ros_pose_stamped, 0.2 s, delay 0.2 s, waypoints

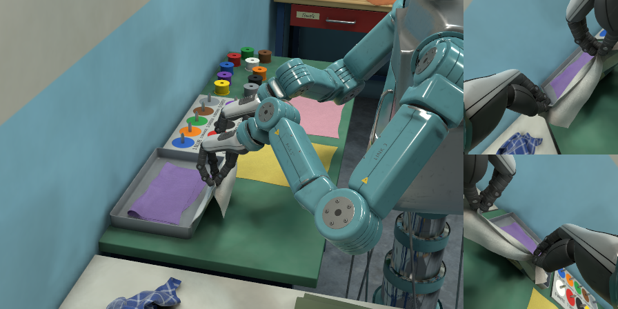R 462 -8 153, 17 1 -99, 99 2 17, 0, tips 17 41 123, 21 57 125, 4 57 125. L 471 148 155, 16 -2 -99, -98 15 -16, 0, tips 13 -39 125, 24 -47 125, 4 -50 126. Base. Camera 229 1361 917, 15 -86 -49, -98 -18 2
right_pose: {position: {x: 0.4618, y: -0.0083, z: 0.1532}, orientation: {x: 0.696, y: 0.713, z: 0.061, w: 0.058}}
right_gripper: {position: 0.0003}
right_thumb: {thumb_x: 0.0166, thumb_y: 0.0413, thumb_z: 0.1229}
right_index: {index_x: 0.0213, index_y: 0.0566, index_z: 0.1250}
right_middle: {middle_x: 0.0044, middle_y: 0.0566, middle_z: 0.1252}
left_pose: {position: {x: 0.4706, y: 0.1479, z: 0.1548}, orientation: {x: -0.651, y: 0.755, z: -0.061, w: 0.055}}
left_gripper: {position: 0.0000}
left_thumb: {thumb_x: 0.0131, thumb_y: -0.0387, thumb_z: 0.1248}
left_index: {index_x: 0.0237, index_y: -0.0468, index_z: 0.1245}
left_middle: {middle_x: 0.0038, middle_y: -0.0498, middle_z: 0.1263}
base: {forward: 0.0000, left: 0.0000, turn_left: 0.000}

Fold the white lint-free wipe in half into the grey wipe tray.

right_pose: {position: {x: 0.4215, y: -0.0003, z: 0.1233}, orientation: {x: 0.695, y: 0.713, z: 0.065, w: 0.062}}
right_gripper: {position: 0.0005}
right_thumb: {thumb_x: 0.0166, thumb_y: 0.0530, thumb_z: 0.1185}
right_index: {index_x: 0.0205, index_y: 0.0469, index_z: 0.1211}
right_middle: {middle_x: 0.0041, middle_y: 0.0516, middle_z: 0.1232}
left_pose: {position: {x: 0.4305, y: 0.1552, z: 0.1248}, orientation: {x: -0.651, y: 0.755, z: -0.051, w: 0.049}}
left_thumb: {thumb_x: 0.0165, thumb_y: -0.0585, thumb_z: 0.1172}
left_index: {index_x: 0.0196, index_y: -0.0359, index_z: 0.1199}
left_middle: {middle_x: 0.0047, middle_y: -0.0415, middle_z: 0.1220}
base: {forward: -0.0001, left: 0.0005, turn_left: 0.000}
